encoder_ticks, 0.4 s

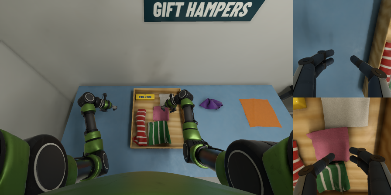R joints 5 6 78 43 -89 82, 498 -169 84, 0 6 -100, 0 -100 -6, 35, tips 0 -26 145, 12 25 146, -12 25 147. L joints 19 -2 99 42 -99 74, 474 272 153, 18 0 -98, 2 -100 1, 39, tips 0 29 146, 12 -27 147, -12 -27 147. Torso joints 801. Base. Head 0 60. Camera 100 0 989, 49 0 -87, 0 -100 0
2099,2121,2936,2542,1036,2987,35,0,-26,145,12,25,146,-12,25,147,2267,2030,3173,2524,917,2896,39,0,29,146,12,-27,147,-12,-27,147,801,0,0,2048,2047,2734

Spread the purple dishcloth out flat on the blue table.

2113,2105,3043,2516,962,3038,38,0,-28,145,12,27,146,-12,27,147,2267,2030,3173,2524,917,2896,39,0,28,146,12,-27,147,-12,-27,147,801,0,0,2048,2047,2733
